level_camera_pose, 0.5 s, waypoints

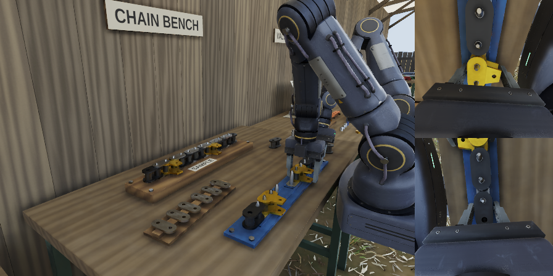R 381 365 929, -23 93 -29, -79 -1 61, 45. L 300 369 801, 0 100 0, 79 0 -61, 73. Base. Camera 397, -1 28 96, 100 2 0
R595591482477593471421499561045 L575592450500600500579500439073 B500500500

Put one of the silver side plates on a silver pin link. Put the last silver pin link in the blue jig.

R596573488478594472423501564066 L570574449500600500585500447039
